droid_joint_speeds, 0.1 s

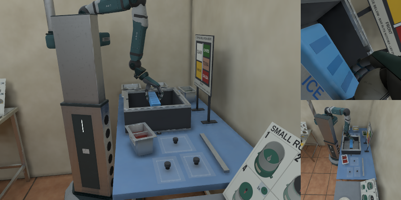R joints 97 74 118 -50 -34, 0 -411 916, -35 -5 -94, 33 -94 -7, 49, tips 15 14 125, 24 78 126, 7 79 125. Torso joints 935. Base. Camera -1286 -730 1326, 92 24 -30, 24 -97 -4

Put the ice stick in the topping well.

[-0.01, 0.36, -0.34, -0.02, 0.00, 0.64, 0.000, 0.000, 0.000, 0.000, 0.000, 0.000, 0.000, 0.000, 0.000, 0.000, 0.000, 0.000, 0.00]
